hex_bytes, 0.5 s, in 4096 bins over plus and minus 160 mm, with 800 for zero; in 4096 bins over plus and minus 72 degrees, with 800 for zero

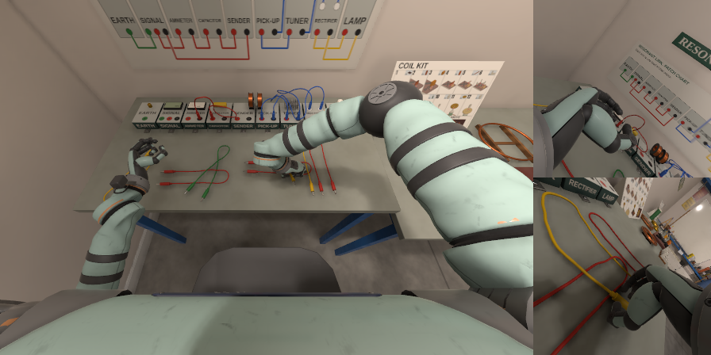R 96 573 335, 0 100 0, 99 0 14, 12, tips 15 22 90, 15 57 92, 5 37 63. L -290 377 328, 65 0 76, 76 0 -65, 11, tips 15 -23 90, 14 -57 91, 5 -37 62. Base. Head 0 55. Camera 577, 0 87 50, 100 0 0

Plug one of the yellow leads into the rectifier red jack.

804800843800800800ECD8008478048017C07FF800800800800800800800800800DB6800800800800800800800800800800800800800800
